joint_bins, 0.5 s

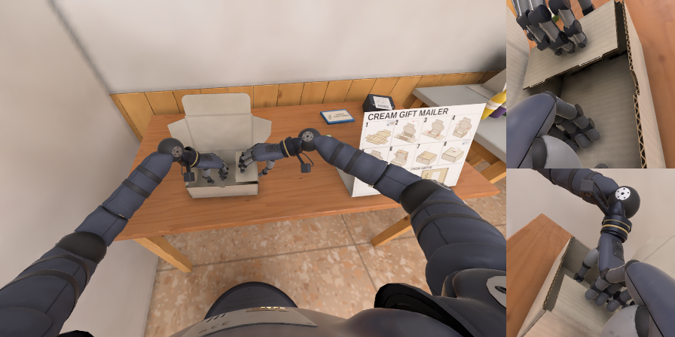R joints 51 40 -63 89 114 -49 -64, 521 -55 860, 4 42 -91, 8 90 42, 56, tips 15 12 124, 21 82 126, 4 83 126, -13 83 122, -28 84 109. L joints 40 26 -43 86 65 -70 -34, 550 80 797, 0 -1 -100, -36 93 -1, 25, tips 16 -27 124, 21 -68 125, 4 -67 125, -12 -68 121, -28 -70 109. Torso joints 663. Base. Head -7 51. Camera 120 -10 1369, 63 -7 -77, -12 -99 0

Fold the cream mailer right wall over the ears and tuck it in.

144 112 115 97 130 94 148 106 128 135 127 128 124 128 128 125 128 128 124 128 128 123 128 128 128 128 128 128 128 128 122 128 134 128 128 124 128 128 125 128 128 126 128 128 126 128 128 128 128 128 128 128
